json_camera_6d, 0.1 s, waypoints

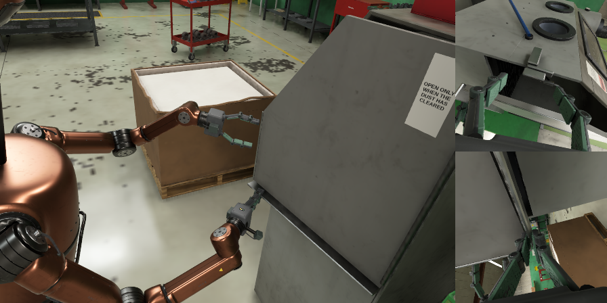R 120 165 1239, 49 -47 73, -7 82 57, 7. L 94 -70 1258, 96 28 -2, 21 -78 -59, 99. Camera 1697, 7 -82 -57
{"right": {"position": [0.120, 0.165, 1.239], "rotation": [0.867, 0.331, -0.373, -0.067, 0.818, 0.571], "gripper": 0.007}, "left": {"position": [0.094, -0.070, 1.258], "rotation": [0.181, -0.564, 0.806, 0.214, -0.777, -0.592], "gripper": 0.099}}

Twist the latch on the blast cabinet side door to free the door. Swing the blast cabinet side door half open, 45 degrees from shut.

{"right": {"position": [0.072, 0.188, 1.199], "rotation": [0.924, 0.266, -0.273, -0.067, 0.818, 0.571], "gripper": 0.000}, "left": {"position": [0.057, -0.081, 1.259], "rotation": [0.192, -0.565, 0.802, 0.398, -0.702, -0.590], "gripper": 0.099}}
